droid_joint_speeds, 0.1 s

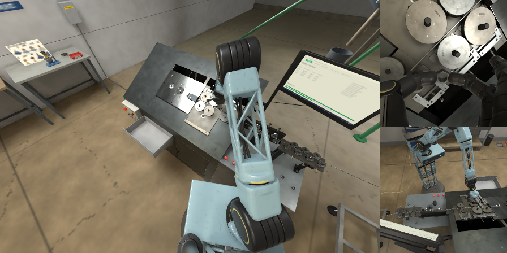R joints -23 46 -18 99 37 2 -41, 898 113 1186, 58 -5 -81, 77 35 53, 19, tips 0 -24 157, 30 96 176, 0 18 160, -30 106 172. Torso joints 796. Base. Camera 14 215 1940, 60 10 -80, 16 -99 0

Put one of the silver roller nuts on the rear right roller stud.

[-0.32, 0.37, -0.46, -0.64, -0.81, 0.71, 0.80, 0.97, 0.000, 0.000, 0.000, 0.000, 0.000, 0.000, 0.000, 0.000, 0.000, 0.000, 0.000, 0.000, 0.000, 0.000, 0.000, 0.00]
